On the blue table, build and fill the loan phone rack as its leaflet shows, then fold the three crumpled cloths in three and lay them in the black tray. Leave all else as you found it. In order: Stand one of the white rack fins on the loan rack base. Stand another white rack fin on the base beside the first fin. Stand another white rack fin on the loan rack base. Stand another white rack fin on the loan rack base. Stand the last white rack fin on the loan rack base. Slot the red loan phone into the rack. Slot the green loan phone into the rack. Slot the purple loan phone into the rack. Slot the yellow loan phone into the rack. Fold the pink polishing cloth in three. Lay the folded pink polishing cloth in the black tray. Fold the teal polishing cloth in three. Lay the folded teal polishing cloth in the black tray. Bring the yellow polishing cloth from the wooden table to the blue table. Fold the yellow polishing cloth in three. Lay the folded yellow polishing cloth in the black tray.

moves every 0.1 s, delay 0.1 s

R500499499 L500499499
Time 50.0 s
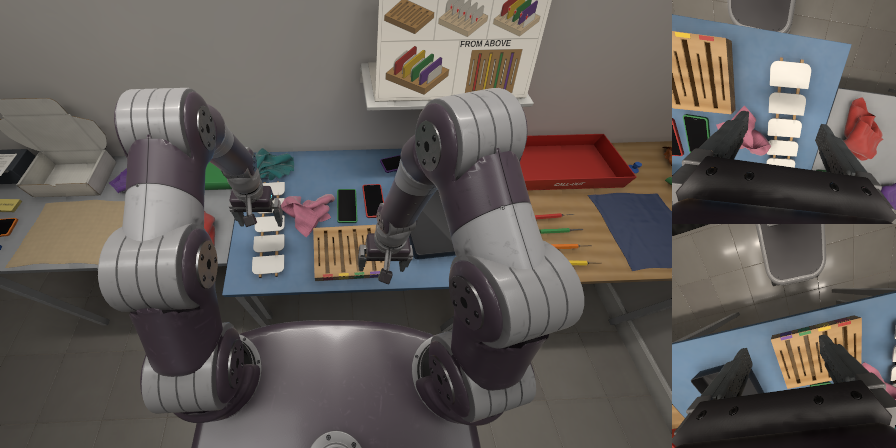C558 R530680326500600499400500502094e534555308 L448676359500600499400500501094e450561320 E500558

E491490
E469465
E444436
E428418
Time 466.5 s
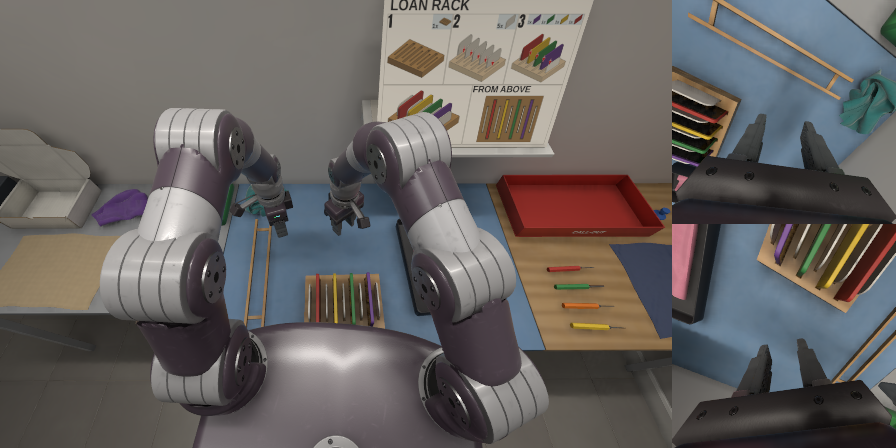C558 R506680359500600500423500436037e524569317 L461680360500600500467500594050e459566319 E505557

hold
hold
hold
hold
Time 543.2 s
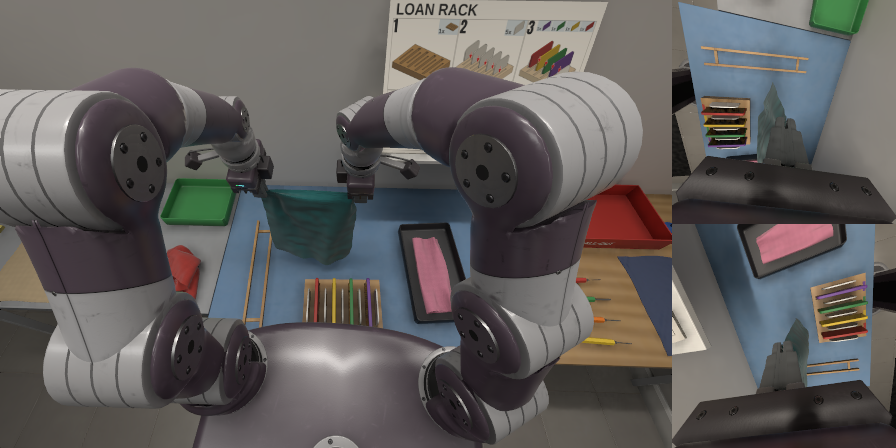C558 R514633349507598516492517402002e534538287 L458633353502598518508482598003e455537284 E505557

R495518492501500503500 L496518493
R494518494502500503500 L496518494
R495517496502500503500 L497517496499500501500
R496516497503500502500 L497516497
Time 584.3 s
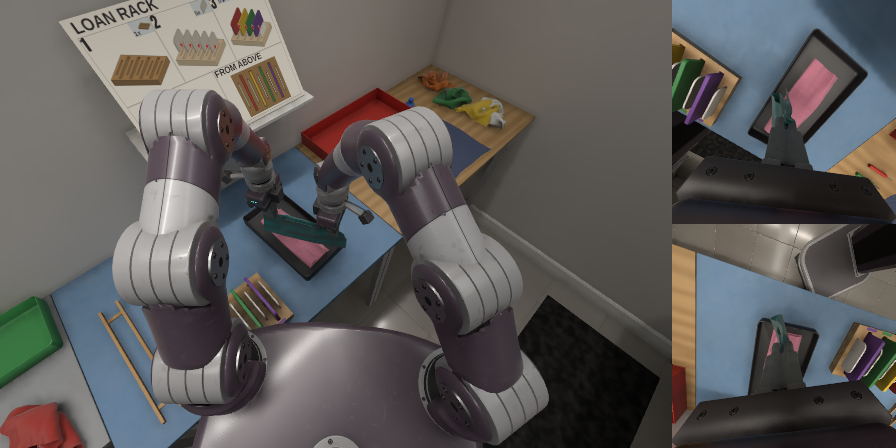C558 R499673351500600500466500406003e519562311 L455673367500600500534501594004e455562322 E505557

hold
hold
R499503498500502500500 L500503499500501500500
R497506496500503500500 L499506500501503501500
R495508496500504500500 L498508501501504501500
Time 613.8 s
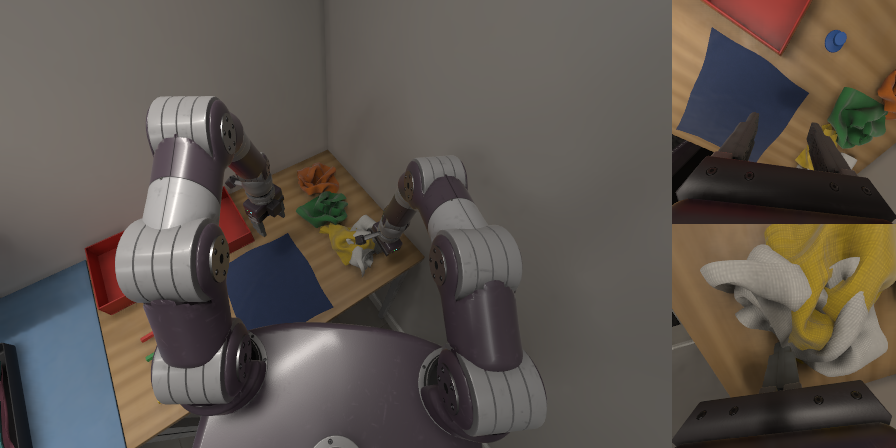C558 R537720361494599510454488588000e542598330 L454681364500600500558500581069e454565324 E505557

hold
hold
R500497499499499499500
R500493498497499498500
R501487498496498498500
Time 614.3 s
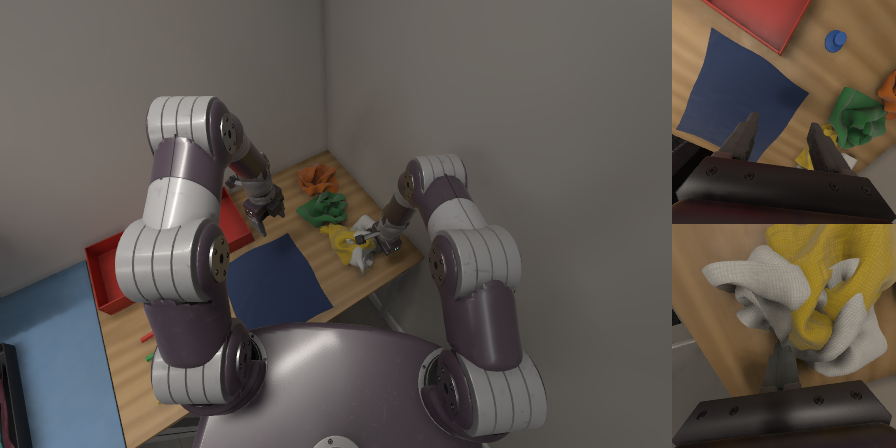C558 R536719361495599509453490587000e542597330 L454681364500600500558500581069e454565324 E505557

R501482498497498498500
R499478498497498498500
R498475497497498498500
R497474497497498498500
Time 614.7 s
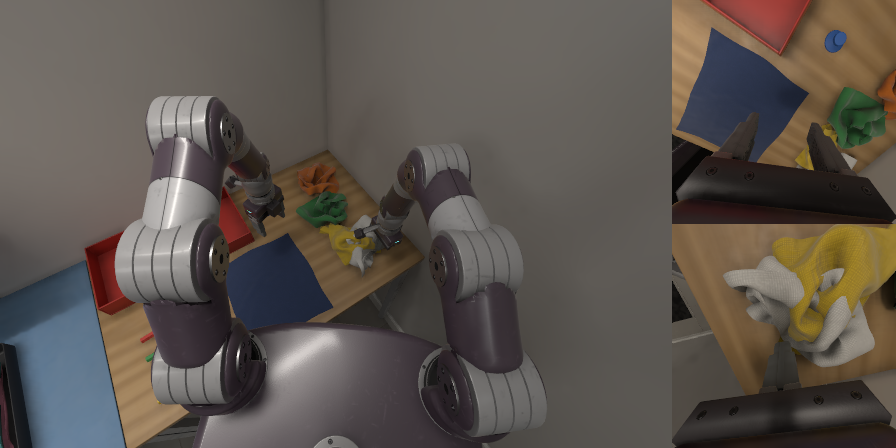C558 R536711360498600503450496586000e540591330 L454681363500600500558500581069e454565324 E505557

R496475497497498498500
R497484498497498499500
hold
R500499499500500500500
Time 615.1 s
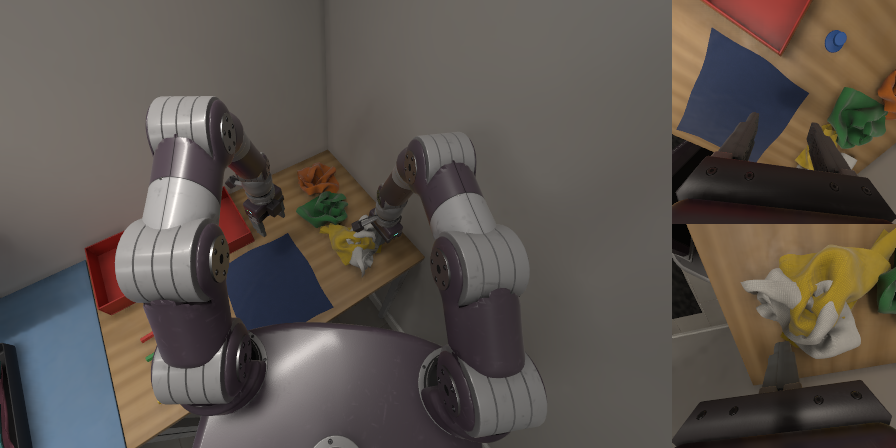C558 R535703360500600500447500585000e539584328 L454681363500600500558500581069e454565324 E505557

hold
hold
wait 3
R500500500
hold
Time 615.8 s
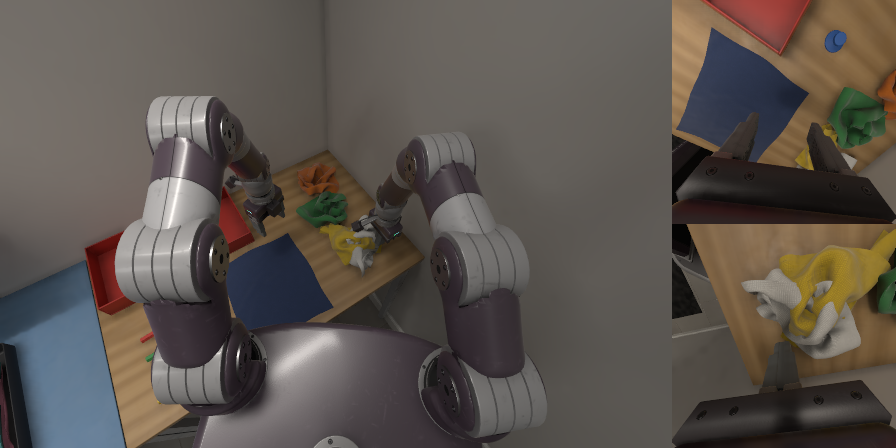C558 R535703360500600500447500585000e539584327 L454681363500600500558500581069e454565324 E505557

R500499499
hold
hold
R496499499500503500510
R491499499500507500526
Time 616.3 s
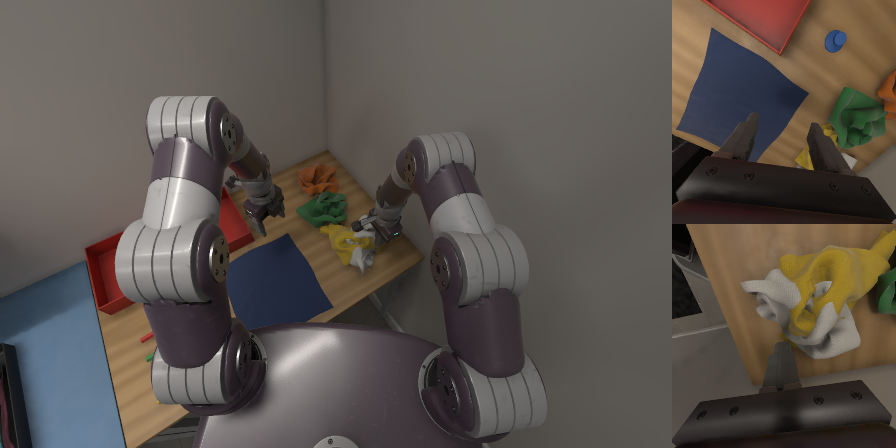C558 R535703360500600500448500585000e539584328 L454681363500600500558500581069e454565324 E505557

R486499499500511500500
R481498499500515500514
R480499499500516500500
R481501499500515500500
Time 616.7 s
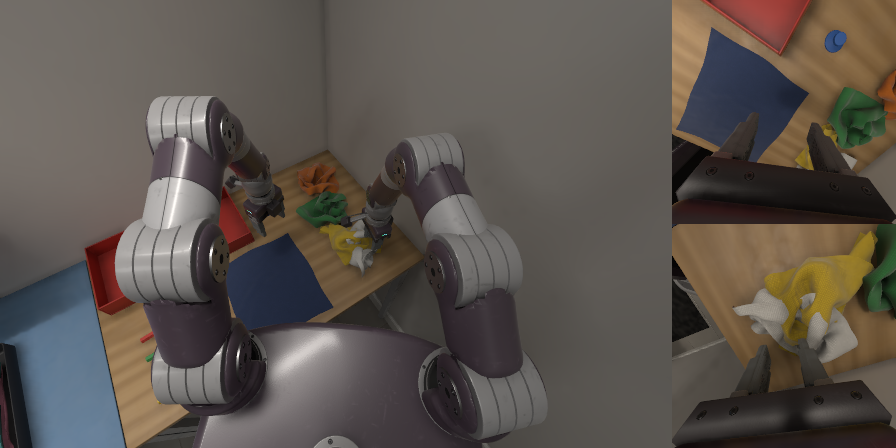C558 R528703360500600500465501594040e535584327 L454681363500600500558500581069e454565324 E505557

R482504498500513501500
R484508498500512501500
R489512499500509500500
R494515499501505500500
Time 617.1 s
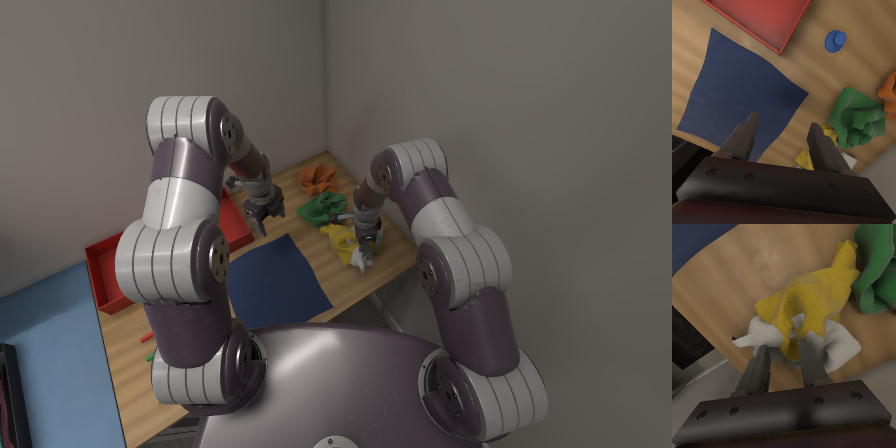C558 R520706360500600499484501599040e529587327 L454681363500600500558500581069e454565324 E505557

R498517499
R500518499
R501515499
R500509499
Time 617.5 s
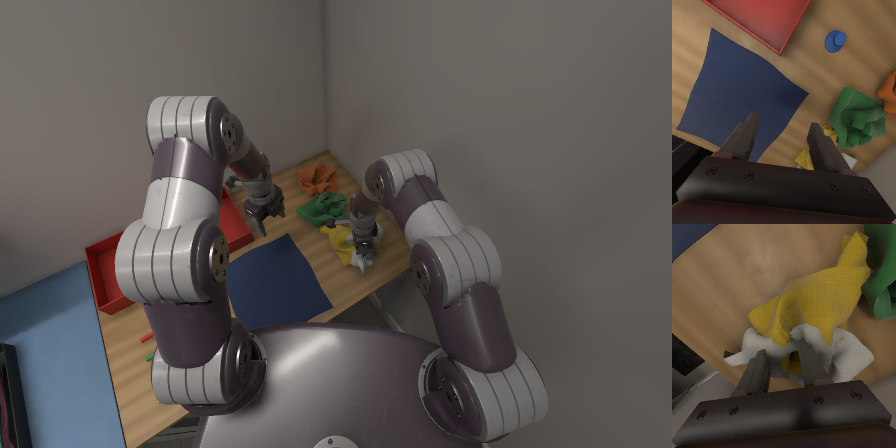C558 R519713360500600500487500599040e528594328 L454681363500600500558500581069e454565324 E505557

R500504499
hold
hold
R501499499500500500490
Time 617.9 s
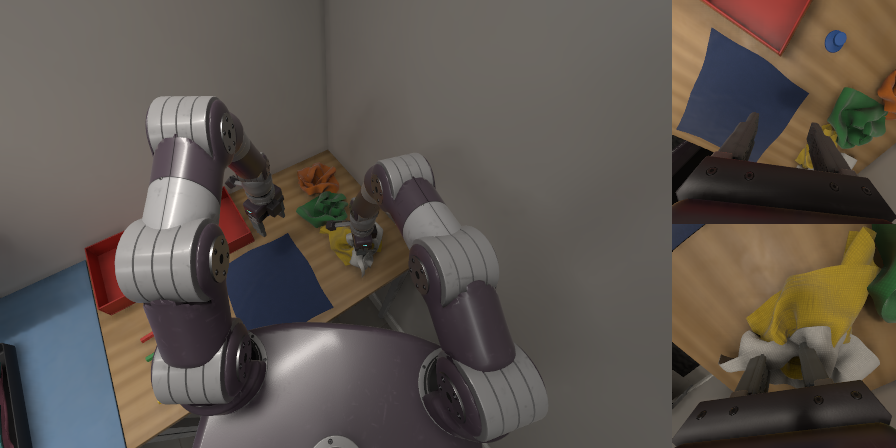C558 R519715360500600500487500599040e527596329 L454681363500600500558500581069e454565324 E505557

R501499499500500500490
R500499499500500500490
R500499499500500500490
R501499499500500500490
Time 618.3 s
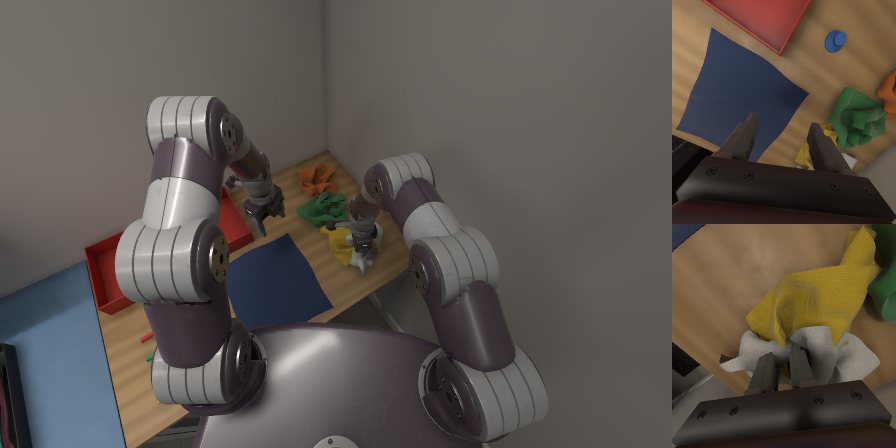C558 R519715360500600500487500599020e527596329 L454681363500600500558500581069e454565324 E505557

R501499499500500500490
R500499499500500500495
R500499499500500500495
hold
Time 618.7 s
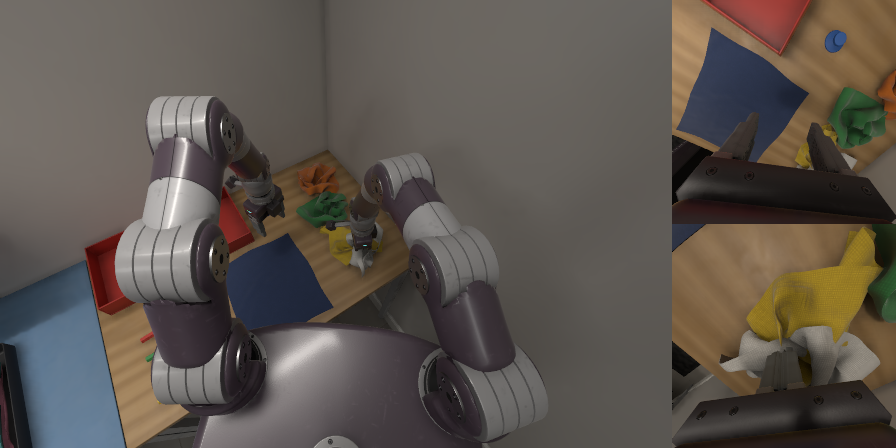C558 R519715360501600500487500599002e527596329 L454681363500600500558500581069e454565324 E505557

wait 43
R500495499
R499490500
R498483500500501500500
R496477500
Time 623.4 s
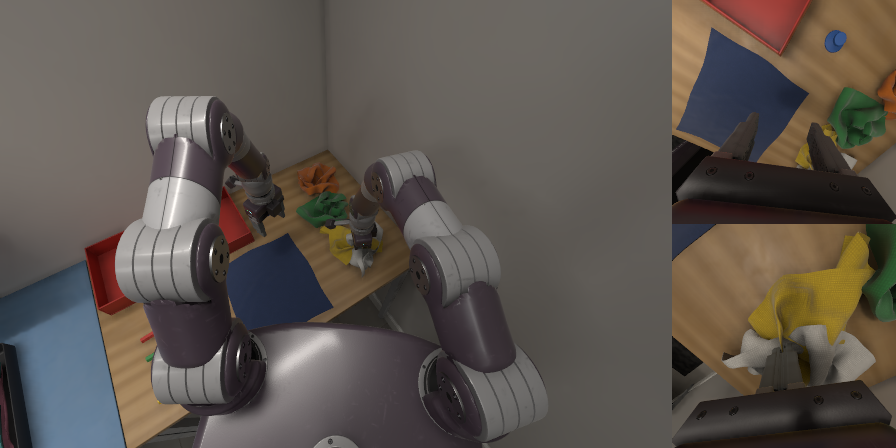C558 R519713360501600500487500599002e527594328 L454681363500600500558500581069e454565324 E505557

R496472501501501500500
R496468501
R497463501502501500500
R498460502504501500500
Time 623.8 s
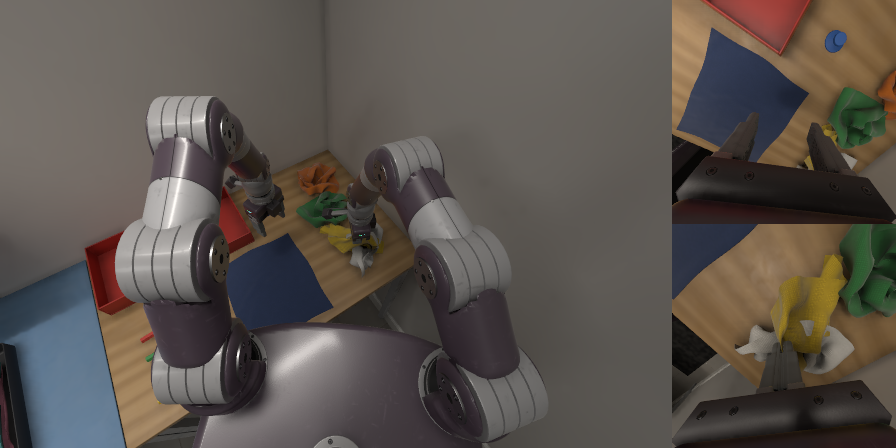C558 R517700361501600501488499599002e527585325 L454681363500600500558500581069e454565324 E505557

R498458502504501500500
R498457502504501500500
R498457502504500500500
R498457502504500499500
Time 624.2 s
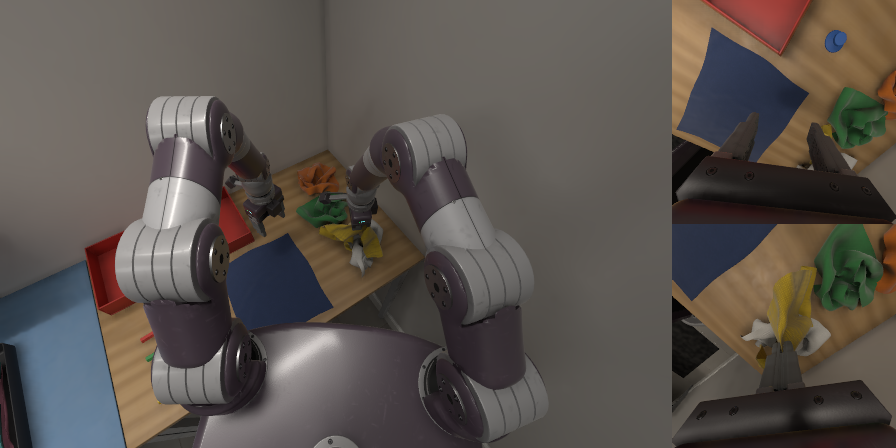C558 R516681362501600508490492599002e528570319 L454681363500600500558500581069e454565324 E505557

R499457501505501499500
R500457500505501500500
R502457499506500500500
R504457498507500499500
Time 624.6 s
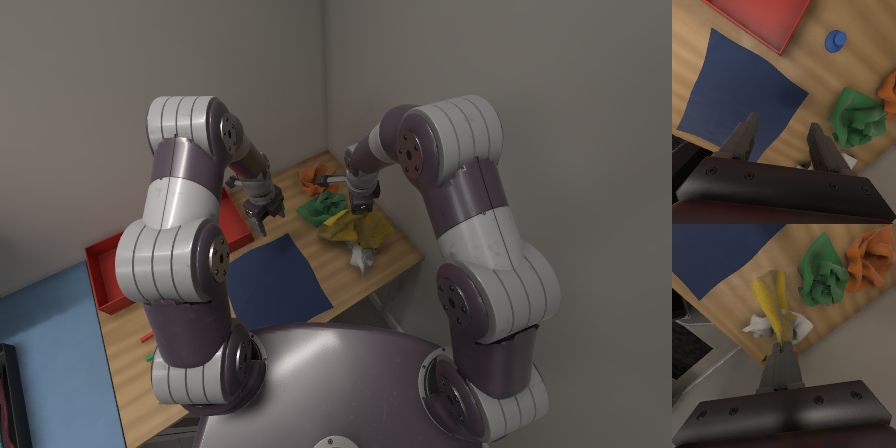C558 R515662363501599516490484598002e530557309 L454681363500600500558500581069e454565324 E505557

R505458497508501499500
R505457497508501499500
R505457497508501499500
R506457497509501499500
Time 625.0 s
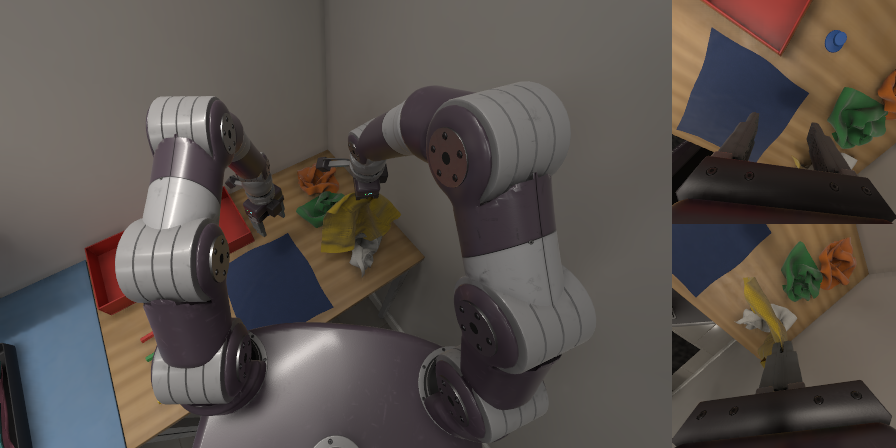C558 R517644362503596528491472596002e533546297 L454681364500600500558500581069e454565324 E505557

R506458497509500499500
R505462497507500500500
R504471497505500500500
R502481498503500499500
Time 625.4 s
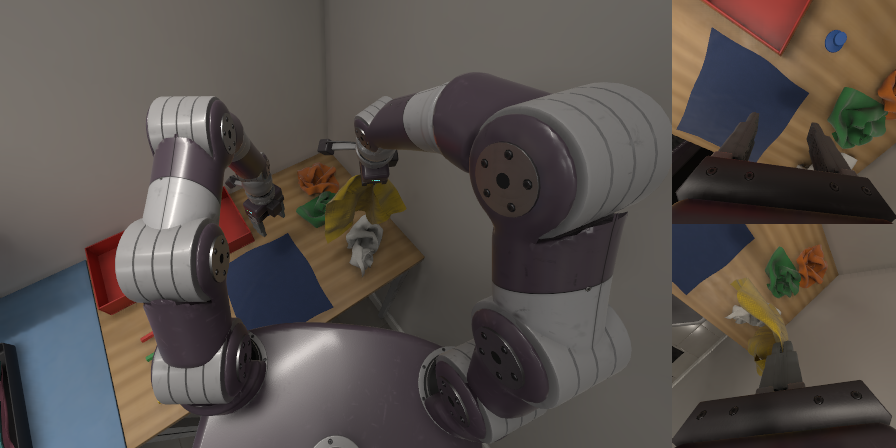C558 R519627362503592540491461591002e538538284 L454681364500600500558500581069e454565324 E505557

R501491499502501499500
hold
R500500499500500500500
hold
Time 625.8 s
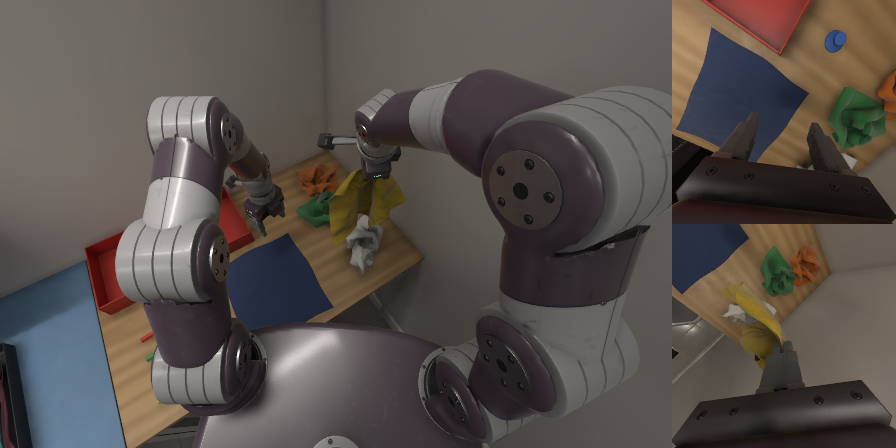C558 R520624361505591542491458591002e539537281 L454681364500600500558500581069e454565324 E505557

hold
hold
hold
hold
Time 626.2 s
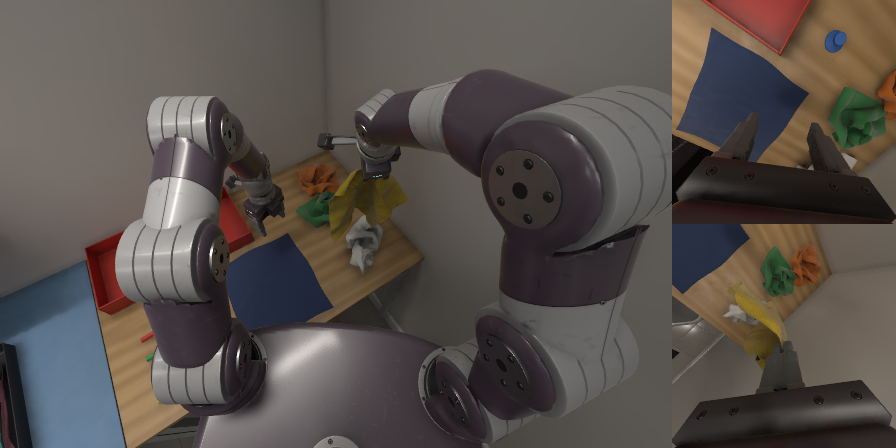C558 R519624361504591542491459591002e539537281 L454681364500600500558500581069e454565324 E505557

hold
hold
hold
hold
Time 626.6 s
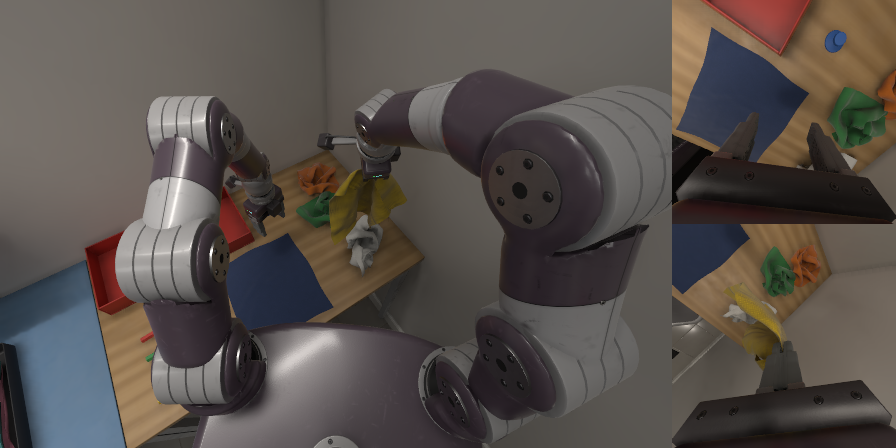C558 R519624361504591542491459591002e539537281 L454681364500600500558500581069e454565324 E505557

hold
hold
hold
hold
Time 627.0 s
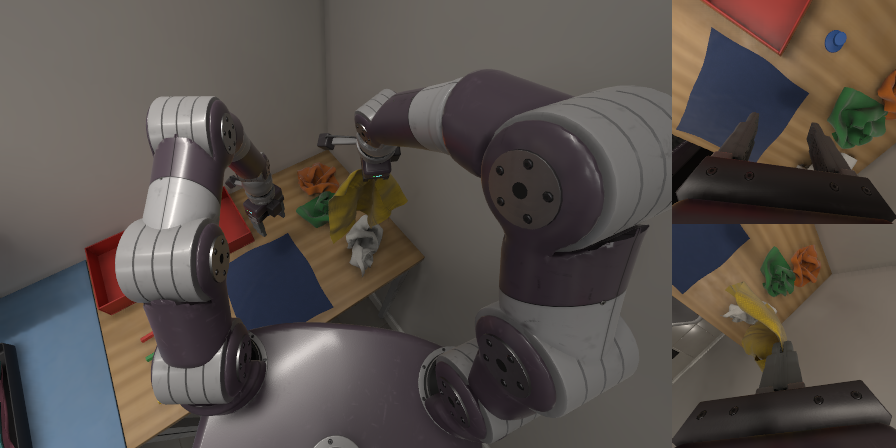C558 R519624361504591542491459591002e539537281 L454681364500600500558500581069e454565324 E505557

hold
hold
hold
hold
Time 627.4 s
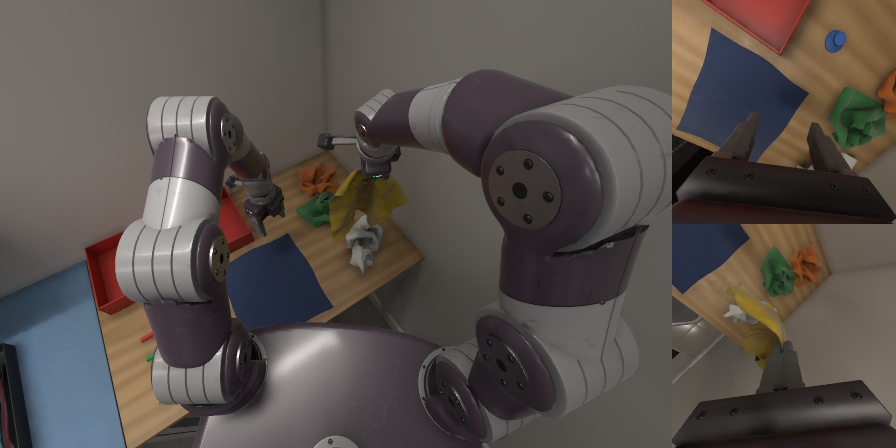C558 R519624361504591542491459591002e539537281 L454681364500600500558500581069e454565324 E505557

hold
hold
hold
hold
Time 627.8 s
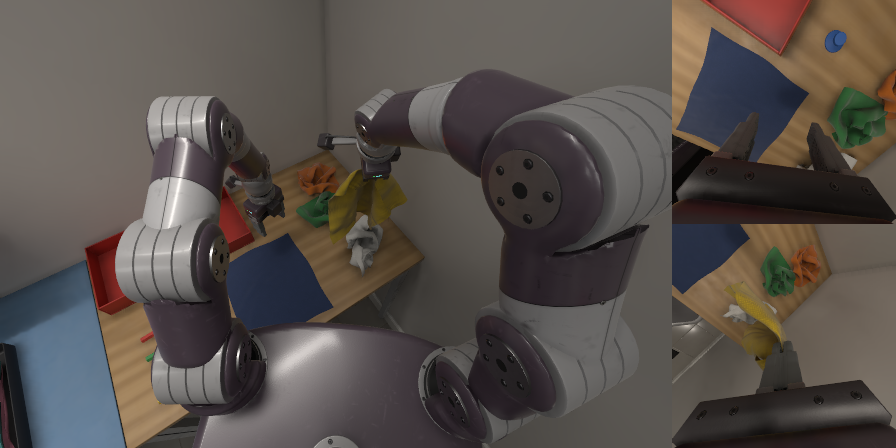C558 R519624361504591542491459591002e539537281 L454681364500600500558500581069e454565324 E505557

hold
hold
hold
hold
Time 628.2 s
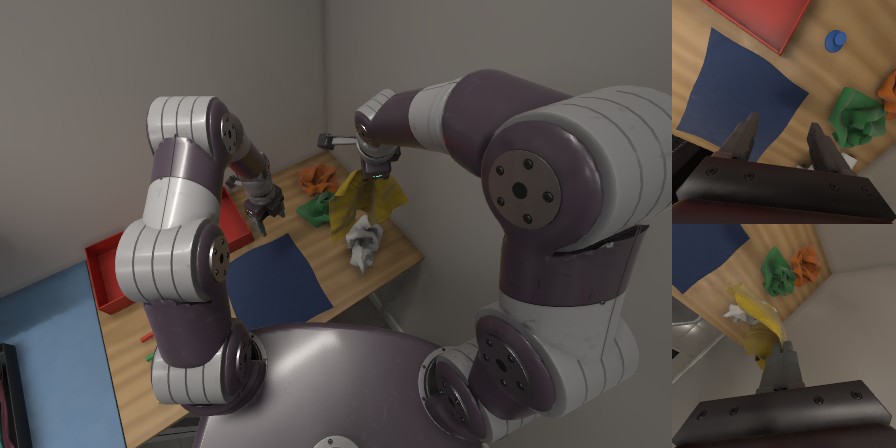C558 R519624361504591542491459591002e539537281 L454681364500600500558500581069e454565324 E505557

hold
hold
hold
hold
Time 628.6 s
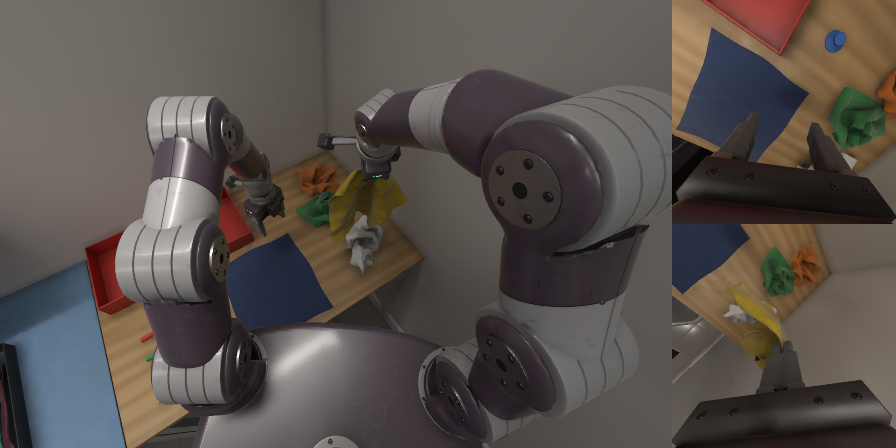C558 R519624361504591542491459591002e539537281 L454681364500600500558500581069e454565324 E505557

hold
hold
hold
hold
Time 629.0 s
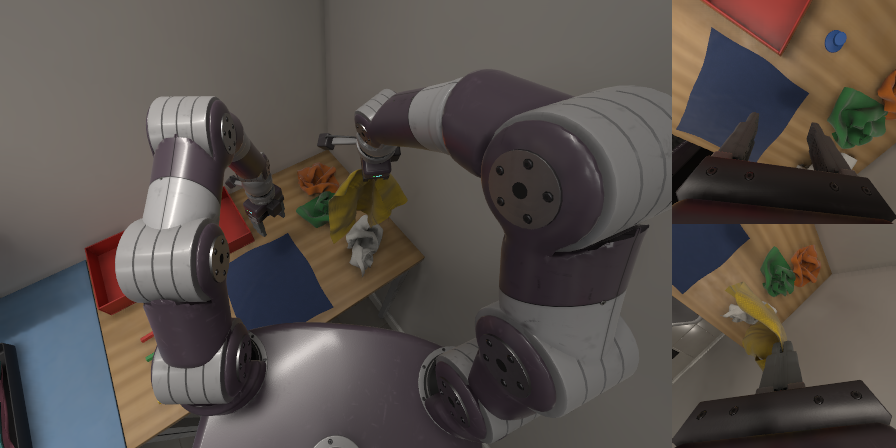C558 R519624361504591542491459591002e539537281 L454681364500600500558500581069e454565324 E505557

hold
hold
hold
hold
hold
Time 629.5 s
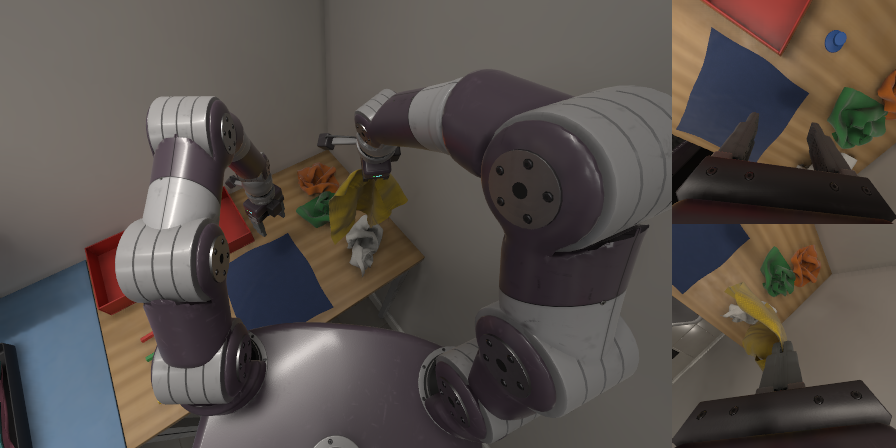C558 R519624361504591542491459591002e539537281 L454681364500600500558500581069e454565324 E505557

hold
hold
hold
B498501501
B492505505
